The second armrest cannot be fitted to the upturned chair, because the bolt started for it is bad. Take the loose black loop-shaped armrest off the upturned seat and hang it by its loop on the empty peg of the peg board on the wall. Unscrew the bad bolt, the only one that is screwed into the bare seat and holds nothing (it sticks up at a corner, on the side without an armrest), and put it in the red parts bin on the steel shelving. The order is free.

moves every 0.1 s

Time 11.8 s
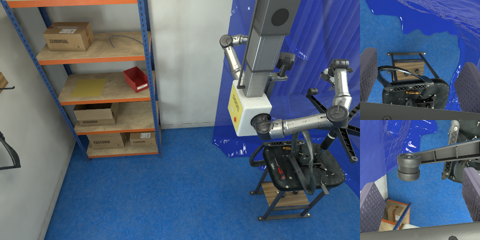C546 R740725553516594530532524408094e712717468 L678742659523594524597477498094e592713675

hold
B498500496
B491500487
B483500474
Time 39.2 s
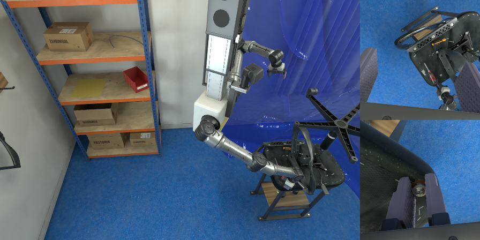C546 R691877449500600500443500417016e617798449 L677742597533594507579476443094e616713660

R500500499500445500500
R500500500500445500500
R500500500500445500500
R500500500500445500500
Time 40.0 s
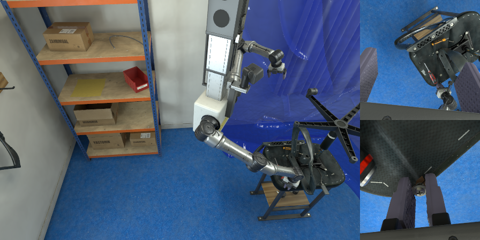C546 R692877448500600500587500451016e617797448 L677742597533594507579476443094e616713660

R499501501500445500500
R499501501500445501500
R499501500500445501500
R499500500500445501500
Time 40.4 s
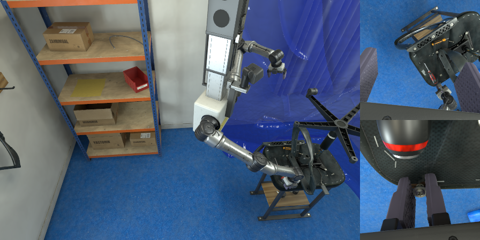C546 R692877449500600500595500532016e617797449 L677742597533594507579476443094e616713660

R499500500500445500500
R499500500500445500510
R500500499500445500508
R500500499500449500500
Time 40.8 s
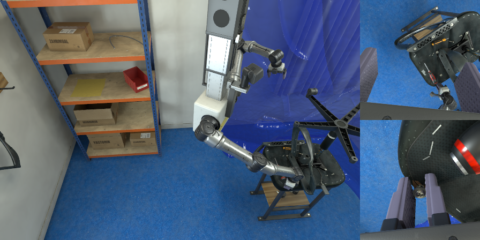C546 R691877449500600500540500592016e617797448 L677742597533594507579476443094e616713660

R500500500500468500500
R500500500500488500500
hold
hold
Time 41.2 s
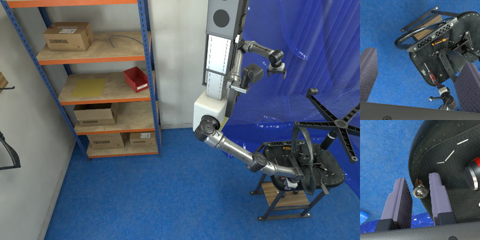C546 R691878449500600500512500599024e617797448 L677742597533594507579476443094e616713660

hold
hold
R500500500500524500500
R500500500500547500500
R500500500500554500500
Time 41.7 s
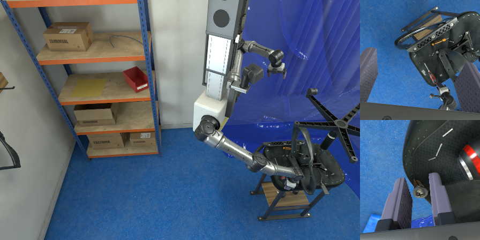C546 R691877449500600500536500593024e617797448 L677742597533594507579476443094e616713660

R500500500500554500500
R500500500500555500500
R500500500500556500500
R500500500500555500500
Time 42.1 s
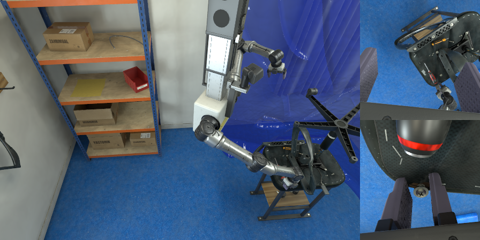C546 R691877449500600500593500537024e617797448 L677742597533594507579476443094e616713660

R500500500500555500500
R500500500500555500500
R500500500500555500500
R500500500500555500500
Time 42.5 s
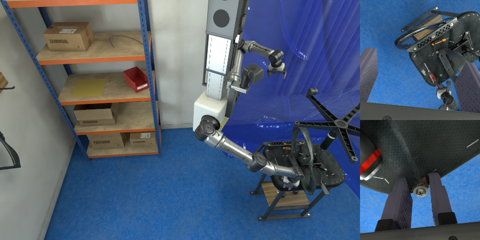C546 R691877449500600500585500447024e617798448 L677742597533594507579476443094e616713660

R500500500500555500500
R500500500500555500500
R500500500500555500500
R500500500500555500500
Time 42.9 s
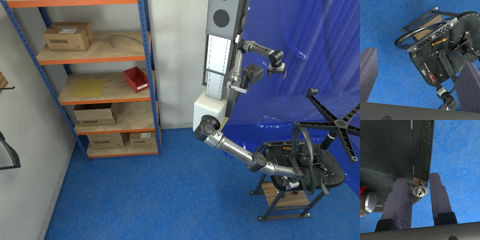C546 R691877449500600500518500402024e617798449 L677742597533594507579476443094e616713660

R500500500500555500500
R500501500500555500500
R499501500500555500500
R499500500500555500500
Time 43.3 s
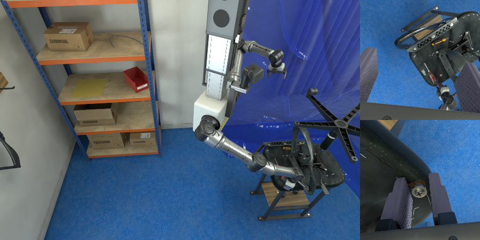C546 R691878449500600500448500415024e617798448 L677742597533594507579476443094e616713660

R500500500500555500500
R500500500500555500500
R500500501500555500500
R500500500500555500500
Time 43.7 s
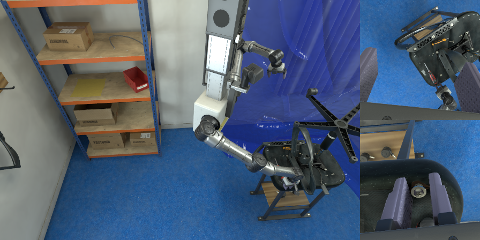C546 R691878449500600500400500492024e617798448 L677742597533594507579476443094e616713660

R500500500500555500500
R500500500500555500500
R500500500500555500489
R500500500500555500500
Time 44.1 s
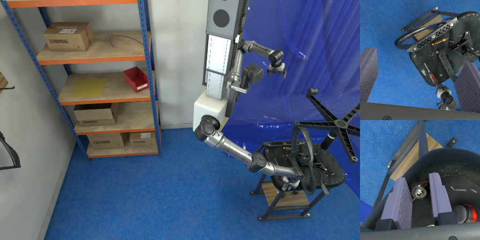C546 R691878449500600500427500568024e616798448 L677742597533594507579476443094e616713660

R500500500500547500500
R500500500500508500500
R500500500500467500500
R500500501500449500500
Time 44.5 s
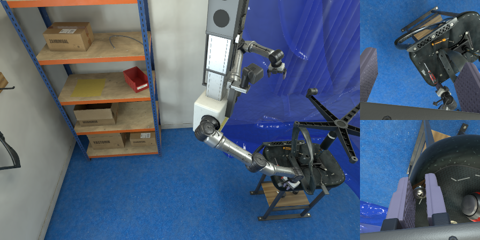C546 R691878448500600500446500584016e616799448 L677742597533594507579476443094e616713660

R500500501500445500500
R499500501500445501496
R499500501500445501500
R499500501500445500500
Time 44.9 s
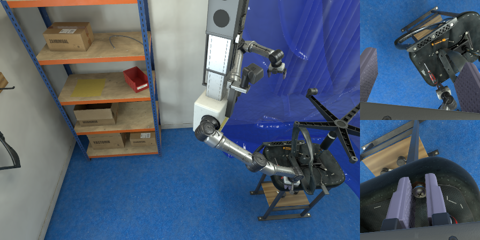C546 R692878449500600500400500507016e617798449 L677741597533594507579476443094e616713660

R499500500500445500500
R499500500500445500500
R499500499500445500500
R499500499500445500500
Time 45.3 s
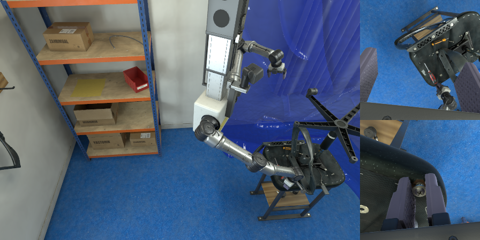C546 R691877449500600500428500431016e617798448 L677742597533594507579476443094e616713660

R500500499500445500500
R500500499500445500500
R500500500500445500500
R500500500500445500500
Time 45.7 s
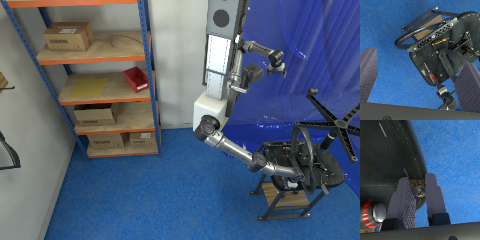C546 R691877449500600500502500400016e617798448 L677742597533594507579476443094e616713660

R500500500500445500500
R500500500500445500500
R500500501500444500500
R500500501500445500500
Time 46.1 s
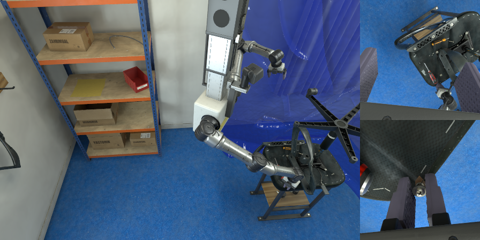C546 R691877448500600500568500427016e617798448 L677742597533594507579476443094e616713660

R499500501500445500500
R499501501500445500500
R499501501500445500500
R499501501500445501500
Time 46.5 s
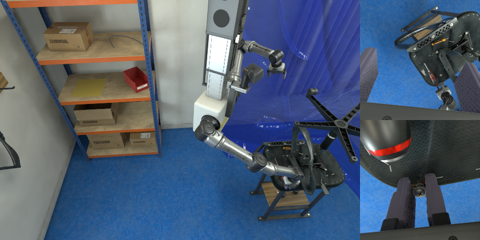C546 R692877449500600500599500512016e617798448 L677741597533594507579476443094e616713660

R499501500500445501500
R499501500500445500500
R499500500500445500510
R499500500500445500508
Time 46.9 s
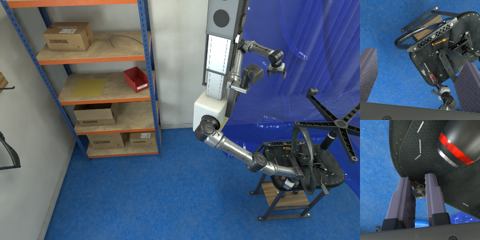C546 R691877449500600500558500582016e617798448 L677742597533594507579476443094e616713660

R500500500500449500500
R500500500500468500500
R500500500500489500500
hold
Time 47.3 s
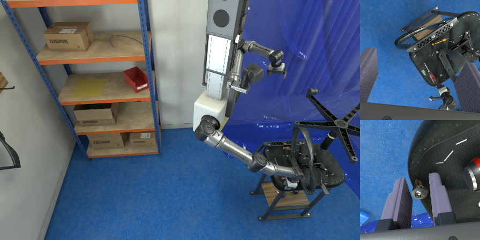C546 R691878449500600500512500599024e617797448 L677742597533594507579476443094e616713660

R500500499500500500500
hold
hold
R500500501500523500500
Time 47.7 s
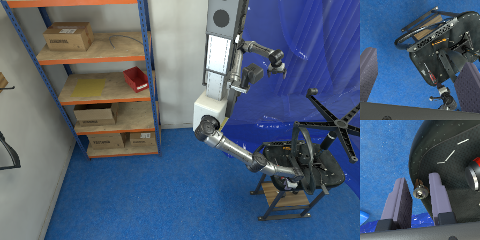C546 R691878449500600500512500599024e617797448 L677742597533594507579476443094e616713660

R500500500500546500500
R500500500500554500500
R500500500500555500500
R500500500500555500500
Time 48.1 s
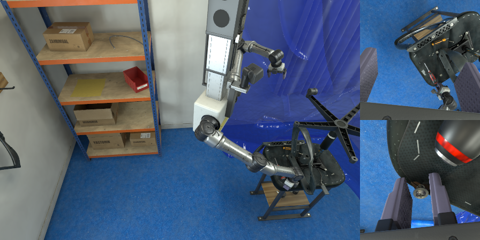C546 R691878449500600500577500564024e617798448 L677742597533594507579476443094e616713660

R500500500500555500500
R500500500500555500500
R500500500500555500500
R500500500500555500500
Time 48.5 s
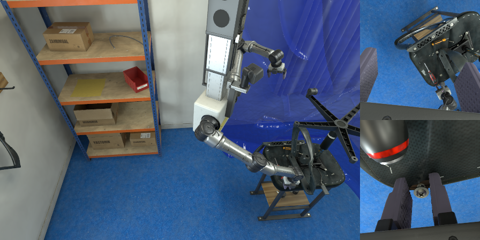C546 R691878449500600500600500497024e617798448 L677742597533594507579476443094e616713660

R500500500500555500500
R500500500500555500500
R500500500500555500500
R500500500500555500500
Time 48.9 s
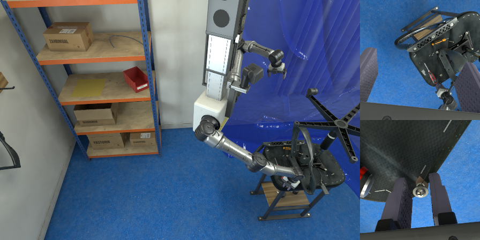C546 R691878449500600500556500417024e617798448 L677742597533594507579476443094e616713660

R500500500500555500500
R500500500500555500500
R500500500500555500500
R500500500500555500500
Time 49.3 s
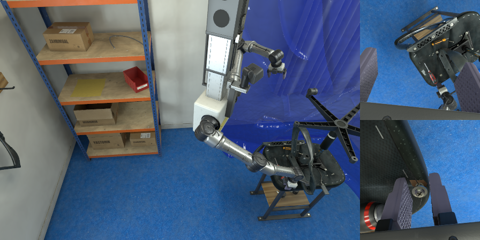C546 R691877449500600500477500403024e617798448 L677742597533594507579476443094e616713660

R500500500500555500500
R500500500500555500500
R500500500500555500500
R500500500500555500500
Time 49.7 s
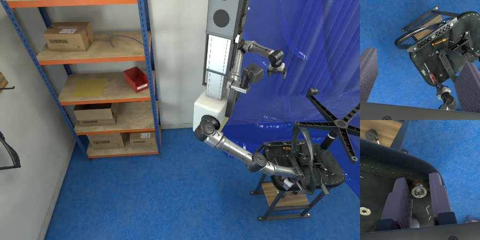C546 R691877449500600500412500452024e617798448 L677742597533594507579476443094e616713660

R500500500500554500500
R499500500500555500500
R499500500500555500500
R500500500500555500500
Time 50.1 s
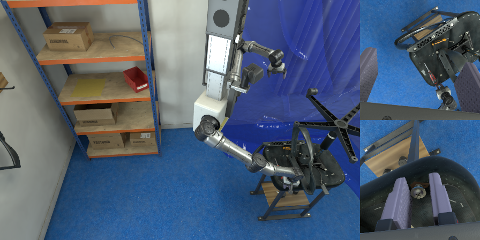C546 R691878449500600500405500532024e616799448 L677742597533594507579476443094e616713660

R500500500500555500489
R500500500500555500500
R500500500500547500500
R500500500500509500500
